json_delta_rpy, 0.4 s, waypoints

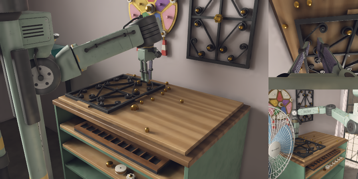R 832 80 70, 0 0 -100, -100 8 0, 24. Base. Camera -137 -697 477, 70 62 -36, 66 -75 -2

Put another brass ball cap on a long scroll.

{"arm": {"position": {"x": 3.7, "y": -36.4, "z": 17.1}, "rotation": {"roll": 0.1, "pitch": 0.1, "yaw": -31.1}}, "base": {"forward": -0.1, "left": 0.0, "turn_left": 0.0}}
